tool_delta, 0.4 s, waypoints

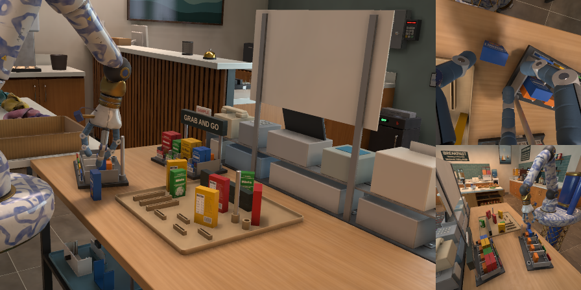R -321 369 1230, -22 97 1, -30 -8 95, 55, tips 0 -54 147, 23 13 146, -23 13 146. Base. Camera 491, 1 25 97, 100 -5 0

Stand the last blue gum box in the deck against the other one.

R511500514510478482499t500500500i500500500m499500500
